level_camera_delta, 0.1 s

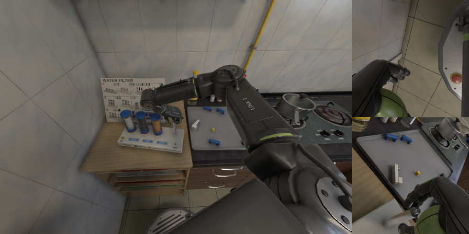R -14 480 438, 1 100 0, 93 -1 36, 29, tips 15 26 125, 24 69 126, 6 69 126, -10 41 64, -22 39 58. L -234 954 -185, 54 61 -59, 69 -71 -10, 96, tips 15 12 123, 21 -106 124, 4 -106 125, -13 -107 122, -28 -104 102. Base. Head -25 45. Camera 1447, 0 71 71, 100 0 0

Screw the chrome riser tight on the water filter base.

R500499500500478501499t500500500i500500500m500500500r500500501l500500500 L500500500500500500500 B500500500 E501500
